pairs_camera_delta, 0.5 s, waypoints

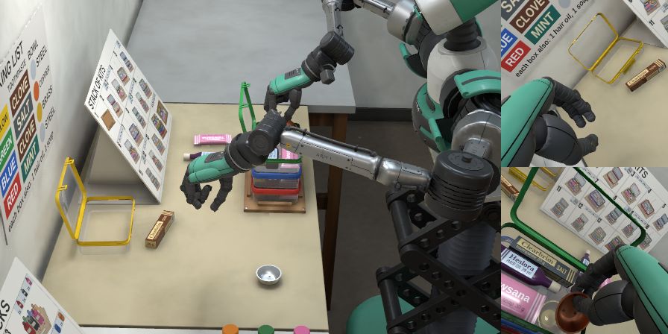R 71 -112 1891, -10 83 54, -99 -12 0, 0, tips 15 40 124, 24 51 125, 6 53 125, -10 43 56, -22 41 51. L -83 68 1514, -10 82 57, 94 26 -21, 15, tips 15 -32 124, 24 -62 125, 7 -62 125, -10 -40 66, -22 -39 59. Base. Camera 1075, 1 -84 -54

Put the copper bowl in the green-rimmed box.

R: position x=+0 y=+29 z=+19 rotation rx=+0.0 ry=-0.3 rz=+0.4 thumb thumb_x=+1 thumb_y=+6 thumb_z=-2 index index_x=-1 index_y=-3 index_z=-1 middle middle_x=+0 middle_y=-3 middle_z=-1 ring ring_x=+0 ring_y=-1 ring_z=+0 little little_x=+1 little_y=-1 little_z=+1 | L: position x=+0 y=+0 z=+0 grip=+1 thumb thumb_x=+0 thumb_y=+0 thumb_z=+0 index index_x=+0 index_y=+0 index_z=+0 middle middle_x=+0 middle_y=+0 middle_z=+0 ring ring_x=+0 ring_y=+0 ring_z=+0 little little_x=+0 little_y=+0 little_z=+0 | base forward=+0 left=+0 turn_left=+0.0
